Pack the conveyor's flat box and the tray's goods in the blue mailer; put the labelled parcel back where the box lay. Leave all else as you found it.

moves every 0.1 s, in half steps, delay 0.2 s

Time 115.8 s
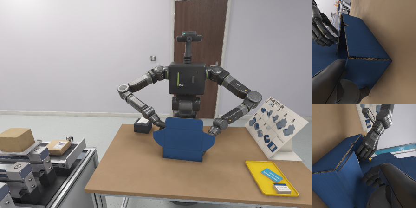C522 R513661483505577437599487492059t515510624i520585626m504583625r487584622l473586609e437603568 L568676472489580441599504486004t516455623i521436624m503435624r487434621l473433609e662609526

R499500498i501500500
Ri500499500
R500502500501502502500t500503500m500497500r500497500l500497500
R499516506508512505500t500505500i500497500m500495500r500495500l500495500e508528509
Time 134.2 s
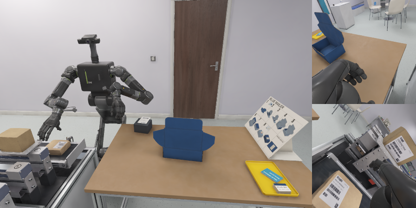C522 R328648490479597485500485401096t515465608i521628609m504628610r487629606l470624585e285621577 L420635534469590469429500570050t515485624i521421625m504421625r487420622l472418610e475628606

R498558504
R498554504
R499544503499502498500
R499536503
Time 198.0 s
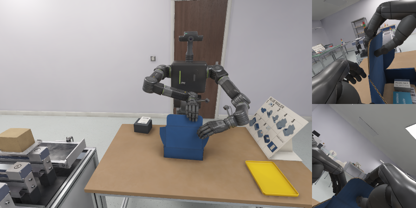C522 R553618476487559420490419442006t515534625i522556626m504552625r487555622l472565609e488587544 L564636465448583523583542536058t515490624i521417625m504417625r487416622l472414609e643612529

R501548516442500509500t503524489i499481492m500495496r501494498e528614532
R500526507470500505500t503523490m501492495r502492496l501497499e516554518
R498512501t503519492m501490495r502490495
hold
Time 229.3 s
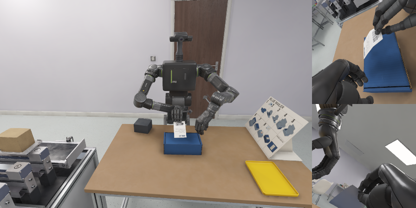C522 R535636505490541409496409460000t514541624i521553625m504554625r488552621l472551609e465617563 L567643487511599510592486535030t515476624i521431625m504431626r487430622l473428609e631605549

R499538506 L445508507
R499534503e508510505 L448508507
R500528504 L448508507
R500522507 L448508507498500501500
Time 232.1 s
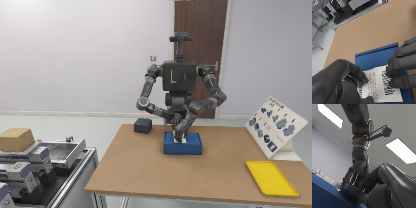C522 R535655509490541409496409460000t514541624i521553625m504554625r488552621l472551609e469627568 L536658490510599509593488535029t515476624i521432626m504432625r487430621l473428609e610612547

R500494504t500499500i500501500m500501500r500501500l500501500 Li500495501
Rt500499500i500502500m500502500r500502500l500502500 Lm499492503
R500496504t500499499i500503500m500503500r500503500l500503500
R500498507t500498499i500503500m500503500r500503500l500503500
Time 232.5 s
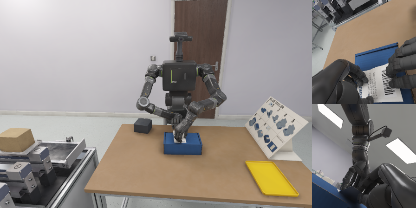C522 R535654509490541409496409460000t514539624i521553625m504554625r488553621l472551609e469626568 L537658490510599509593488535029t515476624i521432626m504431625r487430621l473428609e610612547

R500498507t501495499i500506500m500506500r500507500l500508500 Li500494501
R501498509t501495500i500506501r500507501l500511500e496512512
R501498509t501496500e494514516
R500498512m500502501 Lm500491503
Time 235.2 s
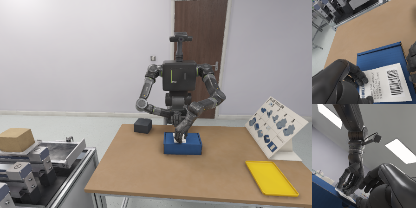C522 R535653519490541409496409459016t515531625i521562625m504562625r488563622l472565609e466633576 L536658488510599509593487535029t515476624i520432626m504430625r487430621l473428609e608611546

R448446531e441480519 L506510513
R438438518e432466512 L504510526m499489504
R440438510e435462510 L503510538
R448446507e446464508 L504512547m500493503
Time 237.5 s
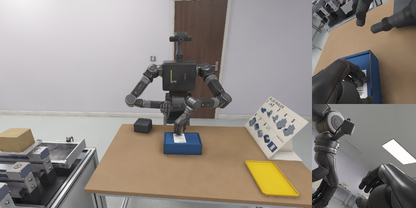C522 R517634529490541409496409460016t515531625i521562625m504562625r488563622l472565609e444626586 L538658512510599508593487535030t515476624i521431625m504431625r487430621l473428609e623618553

R501482502t500497500i500504500m500503500r500503500l501503500 L506478506502496499500t500504500i500495500m500493501r500496501l500496500
R499464498503498501500t500491500i500509500m500509500r500509500l501509500 L510452505503488501500t500510500i500490501m500487501r500490501l500492500
R495462482513492501500t500486500i500514500m500513500r500513500l500512500 L522450500500466507500t500515500i500485500m500484499r500487500l500486500
R491474463525484506500t500484500i500516500m501514500r500511500l500516500 L533472500499446513500t500512500i500488500m500490499r500488500l501491501
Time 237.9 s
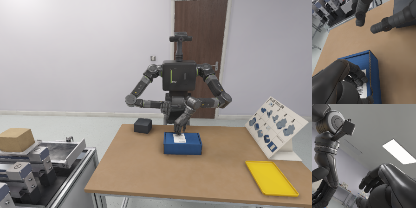C522 R517633529490541409496409459017t515530625i521563625m504563626r488564622l472566609e444626586 L538657513511599509592487536033t515477624i521430625m504428626r487429621l473427609e623618553

R490492452533476507500t500485500i500515500m500515500r500515500l500515500e449432490 L538486500498438515500m500496499
R489510445538474507500m500510500e448424493 L539492501498436515500r500497500l500497500
R487518442540474508500 L539496501498434515500
R487522442540474508500 L538496500498434515500
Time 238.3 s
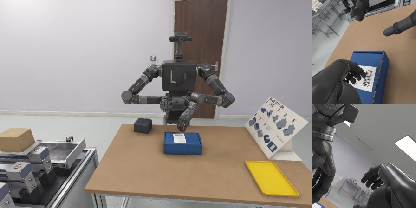C522 R515629520500558419506419442057t515511625i521584625m504583626r488583622l472587610e434612583 L545650512497599510571495571062t515491624i521414625m504414625r487414622l473414610e633621559

R488524444539472506500 L537498502498436515500
R488524444539472506500 L537498502498436515500
R486522440540474508500e492430477 L537500502498434515500
R487524439540474508500e504424465 L537500502498436515500e496528527
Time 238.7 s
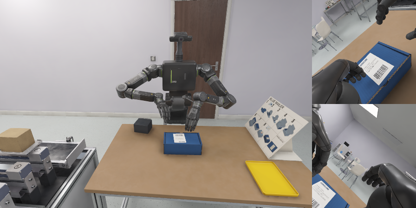C522 R513636508510580441524440423063t515508625i521586625m504586626r488586622l473588609e428598582 L553649512481598502528503596063t515492624i521414625m504414625r487414622l473411609e638628567

R490526440540474508500e519420455 L534500502497436514500e489528524
R492522443538474507500e534406445 L534500502499438513500e480528520
R492512458527482504500e535416454 L525500503499454510500
R494504475515490502500 L514500503499472506500
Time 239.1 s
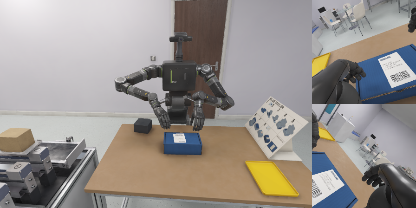C522 R510642496514594470543467416063t515508625i521586625m504586626r488586622l473588609e432580572 L560649511472595489479506598063t515492624i521414625m504414625r487414622l473411609e635634573

R499508487513492501500 L509500504499482503500
R500508488513494501500 L508500505500484504500
R496506486511494502500 L508498502500482504500
R496506486512492504500e539456475 L510498501499482503500
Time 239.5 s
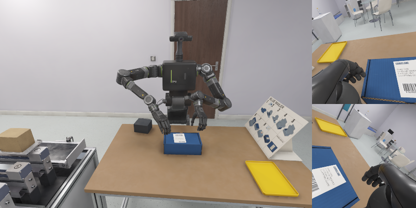C522 R509645491515598484551479417063t515508625i521586625m504586626r488586622l473588609e438569566 L564650511470594482458504591063t515492624i521414625m504414625r487413622l473411609e633637575

R497504481511494502500e539472475 L511500502498480504500
R497506473512492504500e523518481 L514500503499474506500
R495510470518488505500e510558486 L517498504500468507500
R493514471523486502500e519570481 L518498503498466508500
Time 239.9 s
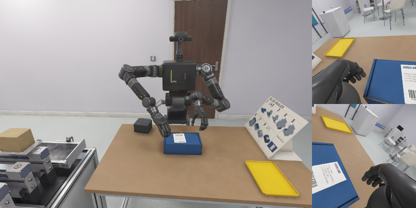C522 R508646487513599492555486418063t515508625i521586625m504586626r488586622l473588609e445562562 L566650511470593477447504584063t515492624i521414625m504414625r487413622l473411609e631638576

R497510476517486501500 L515498502498472508500
R501506490508492502500 L508500502500484504500
R502500499503498501500
hold
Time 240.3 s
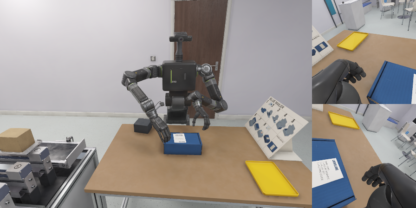C522 R507649481511599508563499422063t515508625i521586625m504586626r488586622l473588609e449575558 L569649511471591470428500570063t515492624i521414625m504414625r487413622l473411609e627641578

hold
L501498502
hold
hold
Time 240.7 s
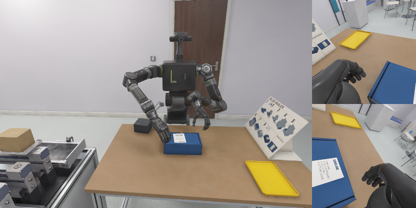C522 R507649481511599509564500423063t515508625i521586625m504586626r488586622l473588609e449576558 L569650511471591469427500568063t515492624i521414625m504414625r487413622l473411609e626641578

hold
R502524503 L501524502
R503552505 L498552501
R504564507 L498564501e511510524
R503560505 L498560501e510508520
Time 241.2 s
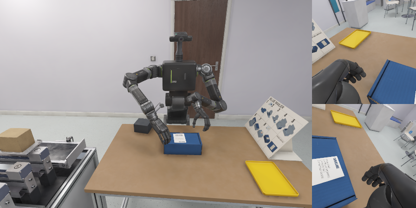C522 R507654481511599509564500423063t515508625i521586625m504586626r488586622l473588609e450577557 L569654511471591470427500568063t515492624i521414625m504414625r487413622l473411609e627642579

R507552507 L494552499
R512542511 L490540495
R515522512 L484522494
R517508515 L480508491
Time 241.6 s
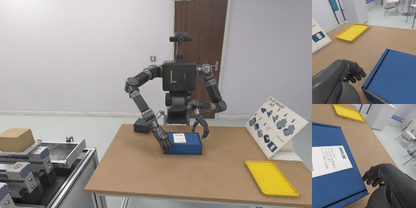C522 R509666482511599509563500423063t515508625i521586625m504586626r488586622l473588609e452586557 L568666510471591469427500568063t515492624i521414625m504414625r487413622l473411609e628644583

R519500511 L480500491
R519498507 L483498496
R519498507e510488494 L485498498
R519498507t503503500i500499500m500499500r500495500l500497500 L486498497i501503500
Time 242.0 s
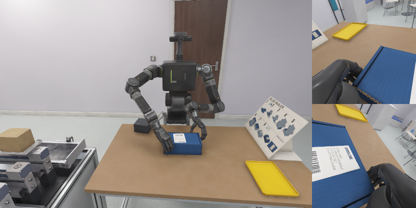C522 R512669484511599509563500423065t513506625i521586625m504586626r488586622l473588609e454586556 L564669508472591469427500568064t515492624i520412625m504414625r487413622l473411609e623645582

Rt506509500i500496500m500498499r500494500l500494500 L489498498
Rt508517500i500493500m500496499 Li502507501
Rt509521500i500492500 Lt501500500i503508501
Rt509517500i500493500 Li503509501
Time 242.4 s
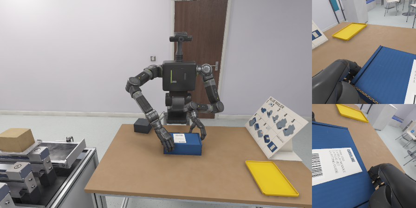C522 R514669484510599509564500423066t510504624i520586625m504584625r488582622l473583610e455585555 L563669508472591469426500567066t514492624i519409625m504414625r487413622l473411609e622645582

R510496505t509513500i501495500m500501500 L492496503i503511501
R512486504t509510500i501496500 L492486503i503512501
R511472502t509508501i501496500 L491472501t502500500i503513501
R509452504t509507501i500497500m500501501 L491452501498504501500t501496500i502505501m500501500r500504500l500503500e499490479
R510440505t508507501i500498500m500501501 L492440503t501491500m500502500l500504500e498486475
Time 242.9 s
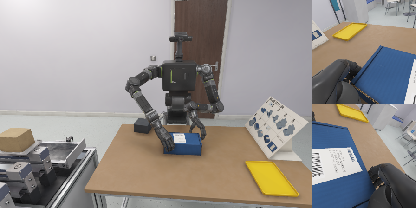C522 R513667484510599509564500423065t510504624i520586625m504583625r488581622l473582610e454583556 L563667508472591469426500567066t514493624i519409625m504414625r487413622l473411609e622645581

R512434507t509509501 L493436504t501489500i501507500
R510432508t509511501i501498500 L493434504t501493500i502508500m500502500
R509432513i501497500 L493432512t501497500i502508501
R508432521t509511500e488448508 L494432520t502499500i502507501m500501500
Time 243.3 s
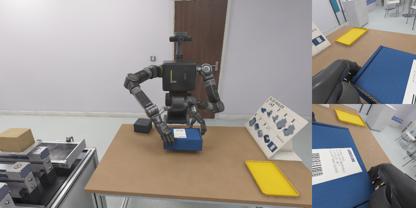C522 R514656485510599508564500423067t510503624i520586625m504584626r488581622l473582610e451575557 L563656508472591469426501567063t514488624i519406625m504414625r487417622l473415609e620642576

R509444525 L493442523t502500500i502507501e492488479
R510456527i500496500 L494456525t502501500i502506501
R509458525t509510501i500497500 L486456523497506502500t502501500m500501500e445524525
R510468522t507507501i500498500 L491470520498504501500e396558568
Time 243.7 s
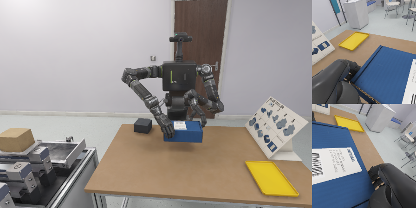C522 R514644488510599508564500423066t511504624i520586625m504584626r488581622l473582610e448565559 L563643512472591469426501567064t514489624i519406625m504414625r487417622l473415609e619640573

R510478515t507506501i501499500m500501500 L497484514501500502500t501499500i503508501e418540557
Rt508508501i501499500 L497496507t501496500i503510501m501503500e471512521
Rt508510501i501498501m500500499
Rt509512501m500499500 L498498501
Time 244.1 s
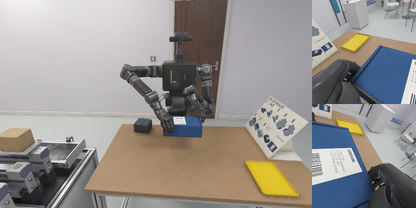C522 R514639492511599508564500423067t510503624i519586625m504584626r488581622l473582610e446562561 L563639515472591469426500567066t514489624i518405625m503413625r487417622l473415609e605648582

Rt509513501i501496500 Lt501497500 B500499500
Rt509516500i501495499m500498500 Lt501498500i502508501 B499495500
Ri500494499 Lm500502500 B496490500
Rt510515500 B494483500
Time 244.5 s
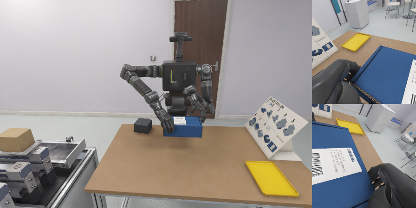C522 R514639491510599509564500423066t511504624i520586626m504584625r488581622l473582610e446562561 L563639515472591469426500567065t514489624i519405625m504413625r487417622l473415609e604648583

Rt510511500i500495500m500501500 Lt501499500 B492476499
Rt508508500i501497500 B491471499
Rt507506500i501498500m500502500 B489465499
Rt506505501 B487460500
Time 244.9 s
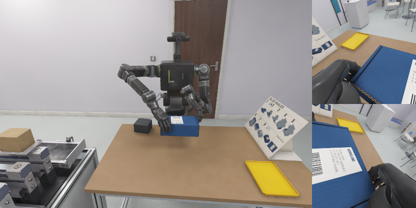C522 R506639495510599509564500423065t511505624i519586625m504583625r488581622l473582610e436562565 L555639518472591469426500567065t514489624i519405625m503413625r487417622l473415609e594648587

Rt506505501i501499500 Lt500498500 B485455500
Rt506505501m500501500 B484451499
Rt507508501 B482446499
Rt508512501i501498501m500499500 Lt501498500 B481443499
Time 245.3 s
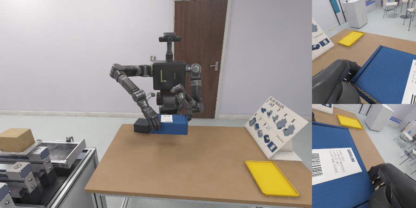C522 R491639501510599509563500423067t510502624i520585625m504584625r488581622l473582610e423562571 L539639524472591469426500567065t514489624i519405625m504413625r487417622l473415609e581648592

Rt508514501i501497501 B481441499
Rt509514500i500496500m500498500 Li503508501 B480440499
Rt509515500i500494500 B479437499
B479437499
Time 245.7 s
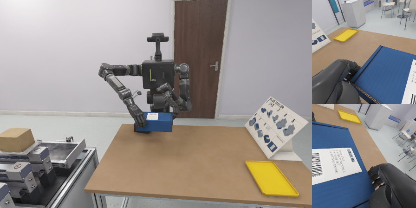C522 R462639513511599509563500422066t511504624i520586626m504584625r488581622l473582610e392562584 L511639536472591469426500567065t514489624i519405625m503413625r487417622l473415609e550648605

Rt509512500i500495500 B479436499
Rt509510501i500496500m500501500 B479436499
Rt508508501i500497500 B479436499
Rt508507501 B480439499
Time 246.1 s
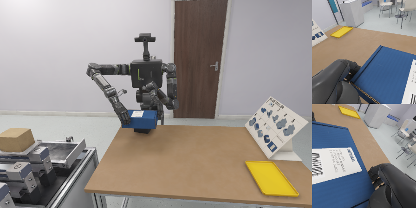C522 R434639525511599509563500422065t511505624i520586625m504583625r488581622l473582610e364562596 L484639548472591469426500567065t514489624i519405625m503413625r487417622l473415609e522648616

Rt509510500 B481441499
Rt510514500i501496500m500499500 B482443499
Rt510515500i501495500 B482446499
Rt510513501i500496500 B483450499
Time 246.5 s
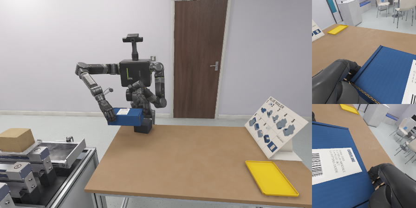C522 R411639535511599509563500422066t511503624i519586625m504584625r488581622l473582610e345562604 L460639557472591469426500568065t514489624i519405625m503413625r487417622l473415609e503648624

Rt509510501i500497500 B485455499
Rt508508501m500501500 B487459500
B488464500
Rt509511500 B490471499
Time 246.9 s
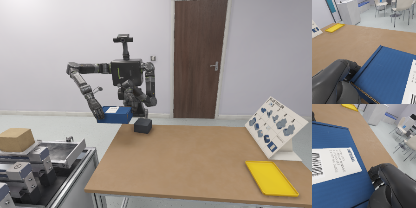C522 R389639544511599509563500422065t511504624i519586625m504583625r488581622l473582610e323562614 L438639567472591469426500568065t514489624i519405625m503413625r487417622l473415609e481648633

Rt510514500i501496500m500499500 B492476499
B494482500
Rt510512500 B496488500
Rt508509501i500497500m500501500 B499494500
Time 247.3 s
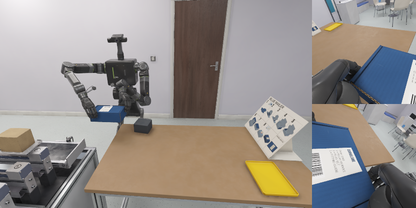C522 R374639550511599509562500422065t511504624i520586625m504583625r488581622l473582610e308562620 L424639573471591469426500568065t514489624i519405625m503413625r487417622l473415609e466648640

Rt507507501i500498500 B503496500
Rt507506501 B509493500
Rt508509501 B516486500
Rt509513500i501496500m500499500 B524478500
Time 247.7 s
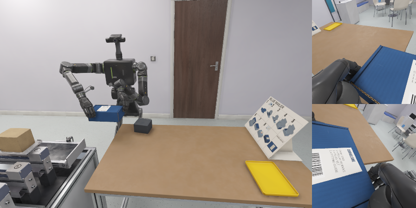C522 R372639551511599508562500422066t511503624i520586625m504583625r488581622l473582610e306562620 L422639573471591469427500568065t514489624i519405625m503413625r487417622l473415609e464648640

Rt509516500i501495500 L483498496499504498500 B531471500
Rt509515500 L483498496 B536466500
Rt509512500i500496500 B541462500
Rt508509501i500497500m500501500 Lt501499500 B545459500
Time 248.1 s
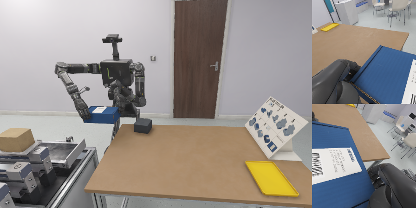C522 R361639540510599508562500422065t511504624i520586625m504583625r488581622l473582610e292562608 L410639563472591469427500568065t514489624i519405625m503413625r487417622l473415609e450648627

Rt507508501i500498500 B548456499
Rt507507501 B549455499
Rt508509500i501498500 B549455500
Rt509513500i501497500m500499500 B548456500
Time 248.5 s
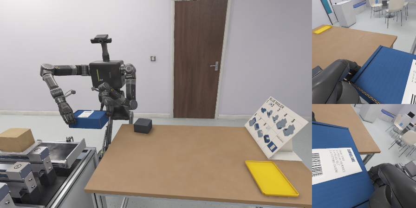C522 R340639521511599509562500422066t511503624i519586625m504583625r488581622l473582610e271562589 L389639544472591469427500568065t514489624i519405625m503413625r487417622l473415609e430648608

Rt509514500i501496500 B545459500
Rt509512501i501497500 B542462500
Rt508509501i500498500m500501500 B537466500
Rt507507501 Lt501498500 B531472499
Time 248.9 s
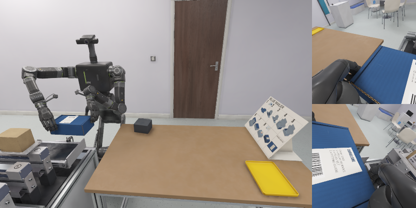C522 R319639502511599509562500422065t511504624i520586625m504583625r488581622l473582610e251562571 L368639525472591469427500568065t514489624i519405625m503413625r487417622l473415609e409648590

B524478499
Rt508509501i501498500 B517484500
Rt509512500i501497500 B510491500
Rt509513500m500499500
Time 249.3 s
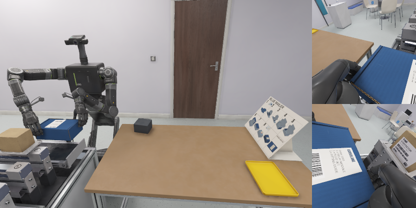C522 R307639492511599509562500422067t511503624i519586625m504584625r488581622l473582610e241561563 L356639514472591469427500568065t514489624i519405625m503413625r487417622l473415609e400648581

hold
Rt509511501
Rt508508501i500498500m500501500 Lt500499500
Rt507506501
